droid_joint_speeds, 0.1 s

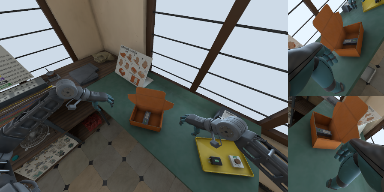R joints 76 47 -83 102 89 -52 -14, 536 -92 127, 1 1 -100, 42 91 1, 62, tips 15 8 125, 21 86 125, 4 86 125, -12 86 122. L joints -26 66 36 124 87 -73 -20, 414 396 180, 1 1 -100, -79 62 0, 60, tips 14 -10 124, 21 -84 125, 4 -84 125, -13 -84 121. Torso joints 336. Base. Camera 229 35 677, 58 29 -76, 45 -89 0

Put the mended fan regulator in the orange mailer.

[-0.10, 0.63, 0.08, 0.30, -0.19, 0.08, 0.36, 0.31, 0.000, -0.018, 0.000, 0.000, 0.012, 0.000, 0.000, 0.013, 0.000, 0.000, 0.000, 0.000, 0.00, -0.01, 0.01, 0.01, 0.00, 0.00, 0.00, 0.38, 0.000, 0.000, 0.000, 0.000, 0.000, 0.000, 0.000, 0.000, 0.000, 0.000, 0.000, 0.000, 0.000, 0.000, 0.000, 0.00]
